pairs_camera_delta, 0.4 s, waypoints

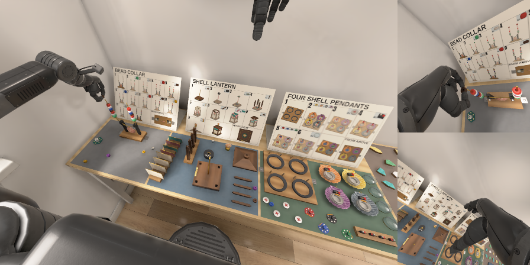R 116 -214 285, 0 65 76, 25 -74 63, 96, tips 15 -12 123, 21 106 124, 4 106 125, -13 107 122, -28 104 102. L -438 -156 663, 0 65 76, 19 75 -64, 4, tips 17 -33 107, 19 -59 108, 7 -44 65, -10 -42 58, -22 -41 53. Base. Head 15 49. Camera 657, 0 -65 -76

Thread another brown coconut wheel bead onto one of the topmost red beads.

R: position x=+0 y=+0 z=+0 thumb thumb_x=+0 thumb_y=+0 thumb_z=+0 | L: position x=+2 y=-3 z=+3 rotation rx=-0.1 ry=+0.7 rz=+0.7 grip=-4 thumb thumb_x=+0 thumb_y=-4 thumb_z=-1 index index_x=+1 index_y=+4 index_z=-2 middle middle_x=+0 middle_y=+0 middle_z=+0 ring ring_x=+0 ring_y=+0 ring_z=+0 little little_x=+0 little_y=+0 little_z=+1 | base forward=+0 left=+0 turn_left=+0.0 | head pan=-0.1 tilt=-0.1
